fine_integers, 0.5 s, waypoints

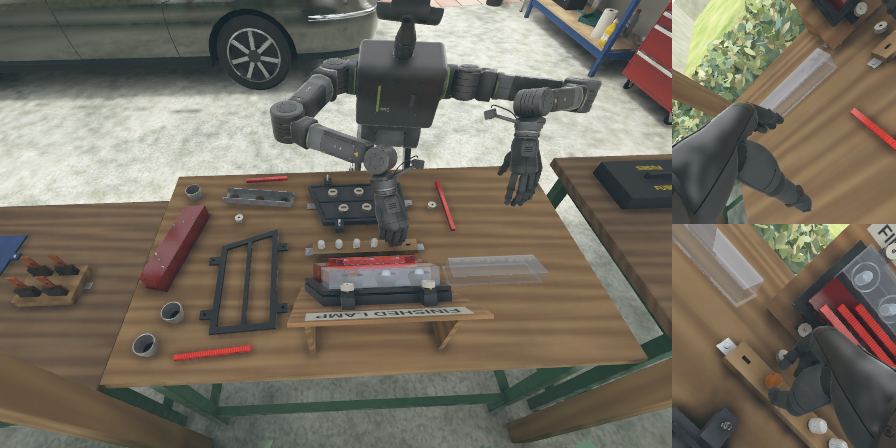R 611 -4 58, 0 1 -100, 92 39 0, 15, tips 15 26 124, 15 68 126, 7 43 74, -10 40 66, -22 39 60. L 463 301 136, 0 0 -100, -100 1 0, 96, tips 15 12 123, 21 -106 124, 4 -106 125, -13 -107 122, -28 -104 102. Base. Camera 1169 -104 783, -63 -7 -77, -10 100 -1
61117,-385,5827,-17307,-26159,-47,1508,1546,2566,12449,1509,6826,12555,653,4322,7370,-1014,4000,6631,-2170,3906,5951,46301,30052,13623,22100,-22282,26,9600,1508,1199,12309,2108,-10566,12423,399,-10620,12530,-1252,-10689,12155,-2813,-10439,10221,0,0,0

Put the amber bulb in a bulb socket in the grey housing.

61155,-421,4151,-17353,-26229,-18,1373,1490,2821,12449,1500,6516,12554,647,4341,7355,-1020,4024,6587,-2146,3901,5956,46315,30055,13612,22095,-22282,25,9600,1508,1199,12309,2108,-10566,12423,399,-10620,12529,-1252,-10689,12155,-2813,-10439,10221,1,0,0
